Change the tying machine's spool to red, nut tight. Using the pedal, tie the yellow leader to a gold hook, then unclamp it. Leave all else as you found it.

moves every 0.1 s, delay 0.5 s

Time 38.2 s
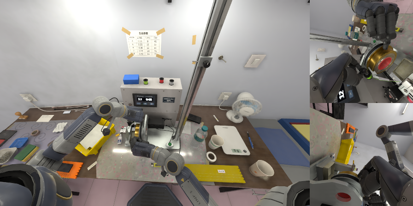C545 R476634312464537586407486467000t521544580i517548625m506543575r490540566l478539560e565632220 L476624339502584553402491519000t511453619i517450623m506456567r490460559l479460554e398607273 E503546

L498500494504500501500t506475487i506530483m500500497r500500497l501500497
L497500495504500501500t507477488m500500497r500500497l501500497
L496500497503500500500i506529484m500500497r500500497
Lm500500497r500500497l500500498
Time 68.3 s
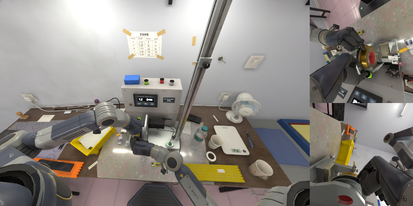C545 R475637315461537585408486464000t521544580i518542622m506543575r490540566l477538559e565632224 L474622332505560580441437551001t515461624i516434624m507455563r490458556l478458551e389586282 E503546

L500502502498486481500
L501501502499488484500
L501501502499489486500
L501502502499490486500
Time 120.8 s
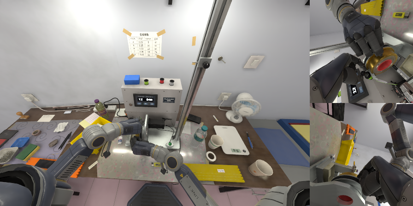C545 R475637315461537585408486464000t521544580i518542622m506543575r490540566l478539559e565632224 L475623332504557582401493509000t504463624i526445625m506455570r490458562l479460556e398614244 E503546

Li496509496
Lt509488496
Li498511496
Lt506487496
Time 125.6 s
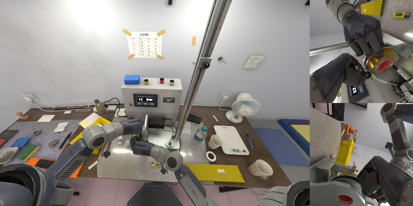C545 R475637315461537585408486464000t521544580i518542622m506543575r490540566l478539559e565632224 L476623332504557582401493509004t514467625i517441625m506455570r490458562l479460556e398614244 E503546

Lt487495500i511505500
Lt491493500i508506500
Lt499492500i502507499
Lt506490499i496510498
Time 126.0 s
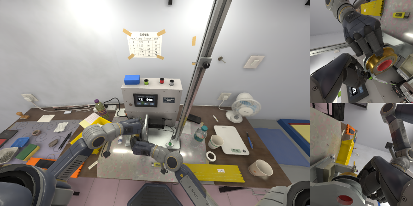C545 R475637315461537585408486464000t521544580i518542622m506543575r490540566l478539559e565632224 L476623332504557582401493510009t516470624i516438625m506455570r490458562l479460556e398614244 E503546

Lt509489498i494511496
Lt510493499i496508497
Li497507497
Lt510493498i496507497
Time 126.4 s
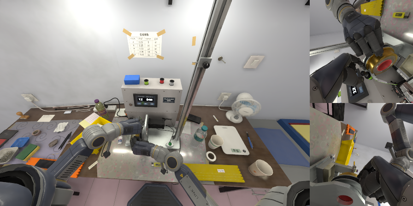C545 R475637315461537585408486464000t521544580i518542622m506543575r490540566l478539559e565632224 L476623332504557582401493509003t503467625i527441625m506455570r490458562l479460556e398614244 E503546

Lt510492498
Lt510491497i495508496
Lt510490497i496509496
Lt510489496i496510496
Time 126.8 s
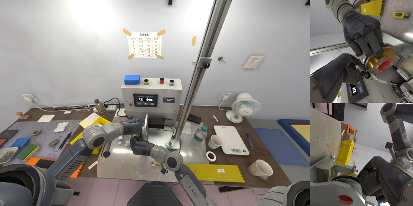C545 R475637315461537585408486464000t521544580i518542622m506543575r490540566l478539559e565632224 L476623332504557582401493509000t505463624i525445625m506455570r490458562l479460556e398614244 E503546

hold
Lt507487496
Lt502499500i500499500
Lt502503500i500496500
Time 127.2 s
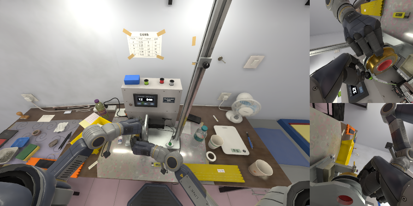C545 R475637315461537585408486464000t521544580i518542622m506543575r490540566l478539559e565632224 L476623332504557582401493509002t508466625i521442625m506455570r490458562l479460556e398614244 E503546

Lt501503499
Lt497502499i502497499
Lt492500500i507500500
Lt488496500i511503500
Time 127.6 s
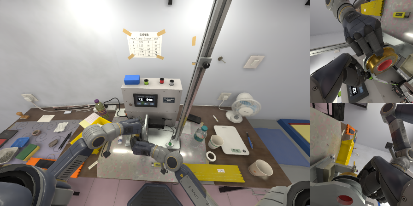C545 R475637315461537585408486464000t521544580i518542622m506543575r490540566l478539559e565632224 L476623332504557582401493509004t515468625i516441625m506455570r490458562l479460556e398614244 E503546

Lt489494500i510506500
Lt495492499i504507499
Lt503491499i498509498
Lt509489499i495511497
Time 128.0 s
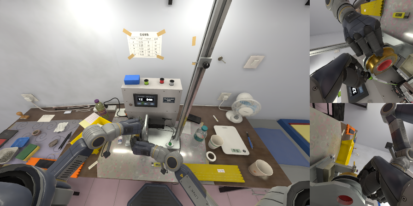C545 R475637315461537585408486464000t521544580i518542622m506543575r490540566l478539559e565632224 L476623332504557582401493509009t515470624i516437625m506455570r490458562l479460556e398614244 E503546

Lt510493500i495508498
hold
Lt510493498i496507497
Lt510492498i496508497
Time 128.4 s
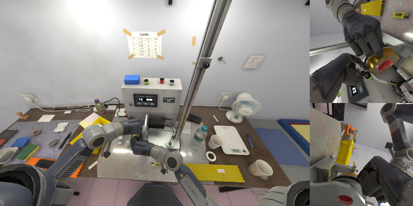C545 R475637315461537585408486464000t521544580i518542622m506543575r490540566l478539559e565632224 L476623332504557582401493509001t502465624i528442625m506455570r490458562l479460556e398614244 E503546

Lt511491497i496508496
Li496508496
Lt510489496i496509496
Lt509488496
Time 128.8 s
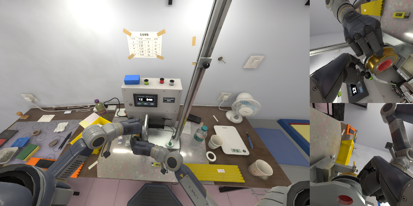C545 R475637315461537585408486464000t521544580i518542622m506543575r490540566l478539559e565632224 L476623332504557582401493509000t505463625i525445625m506455570r490458562l479460556e398614244 E503546

hold
Lt503499500i498500500
Lt502501500i499498500
Lt502503499i499496499
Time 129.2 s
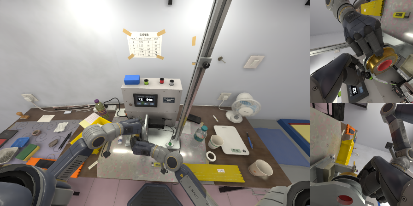C545 R475637315461537585408486464000t521544580i518542622m506543575r490540566l478539559e565632224 L476623332504557582401493509002t510466625i521442625m506455570r490458562l479460556e398614244 E503546

Lt500503499i501497499
Lt494501500i505499500
Lt489497500i510502500
Lt488494500i511505500
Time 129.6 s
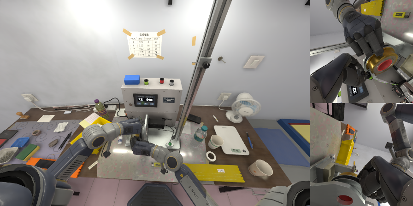C545 R475637315461537585408486464000t521544580i518542622m506543575r490540566l478539559e565632224 L476623332504557582401493509005t514468625i516440625m506455570r490458562l479460556e398614244 E503546

Lt493493500i507506500
Lt500492499i500508499
Lt507490499i496510498
Lt509489498i494511497
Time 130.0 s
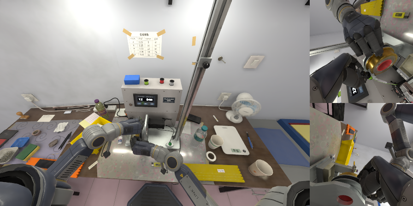C545 R475637315461537585408486464000t521544580i518542622m506543575r490540566l478539559e565632224 L475623332504557582401493509010t514471624i517437625m506455570r490458562l479460556e398614244 E503546

Lt510493499i496507497
Li496507497
Lt510493499i496507497
Lt510492498
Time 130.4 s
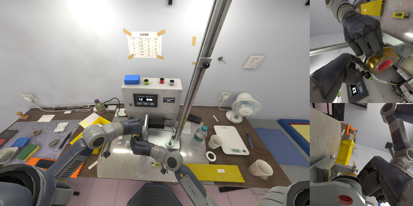C545 R475637315461537585408486464000t521544580i518542622m506543575r490540566l478539559e565632224 L476623332504557582401493509000t503464624i528444625m506455570r490458562l479460556e398614244 E503546

Lt511491497i496508496
Li496509496
Lt510489496i496510496
hold
